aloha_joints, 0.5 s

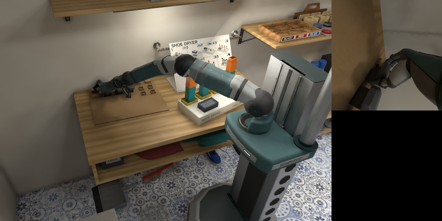R joints 52 71 53 -2 -62, 559 -666 874, -9 -74 -66, 99 -12 0, 41, tips 15 17 125, 24 73 125, 7 74 126. Torso joints 628. Base. Camera 736 659 1751, -30 -73 -62, -93 37 1
[0.900, 1.235, 0.922, -0.032, -1.079, 0.43, 0.015, 0.017, 0.125, 0.024, 0.073, 0.125, 0.007, 0.074, 0.126, 0.628, 0.000, 0.000, 0.000]

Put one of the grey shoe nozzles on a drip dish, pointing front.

[0.899, 1.238, 0.917, -0.030, -1.078, 0.25, 0.018, 0.053, 0.113, 0.022, 0.056, 0.120, 0.006, 0.058, 0.119, 0.628, 0.000, 0.000, 0.000]
